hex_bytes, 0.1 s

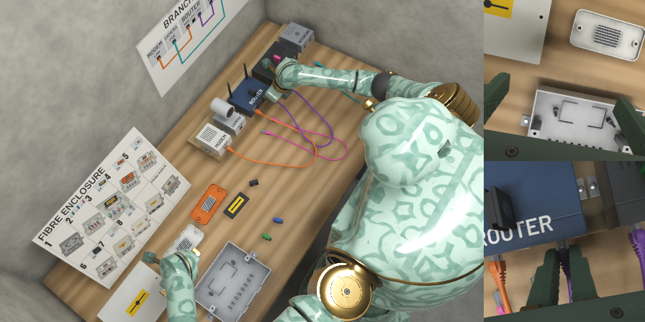R -39 1242 866, -33 91 25, 59 0 81, 12. L -298 1146 233, -22 96 16, 59 0 81, 110. Base. Camera 1303, -10 89 44, 99 11 0

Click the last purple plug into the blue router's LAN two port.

818809810800800800FF4800800800800800800000800800800
